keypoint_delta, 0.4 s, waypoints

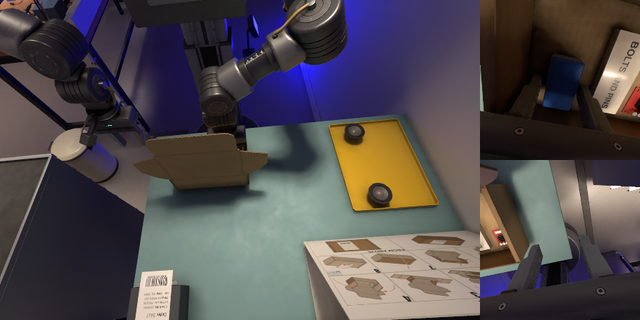R -354 526 371, 0 100 0, -100 0 -4, 50. L -88 656 393, 0 100 0, -100 0 -3, 48. Base. Camera 1522, -8 87 49, 100 9 0

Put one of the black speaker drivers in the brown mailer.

R500500500 L506424501501500498501500498 B500500500
